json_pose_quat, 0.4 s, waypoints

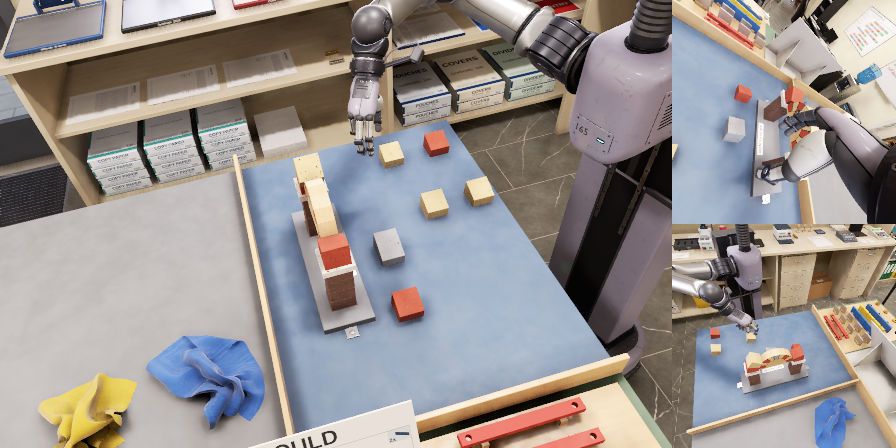R 491 -201 229, -4 5 -100, 76 65 0, 58, tips 13 4 105, 20 75 105, 5 75 106, -8 34 55. Base. Camera 898 499 868, -27 -63 -73, -86 49 -10
{"arm": {"position": [0.491, -0.201, 0.229], "rotation": [0.027, -0.418, -0.908, -0.014], "gripper": 0.058, "thumb": [0.013, 0.004, 0.105], "index": [0.020, 0.075, 0.105], "middle": [0.005, 0.075, 0.106], "ring": [-0.008, 0.034, 0.055]}, "base": [0.000, 0.000, 0.000]}

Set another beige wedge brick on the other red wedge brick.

{"arm": {"position": [0.428, -0.182, 0.195], "rotation": [-0.002, -0.127, -0.992, -0.003], "gripper": 0.059}}
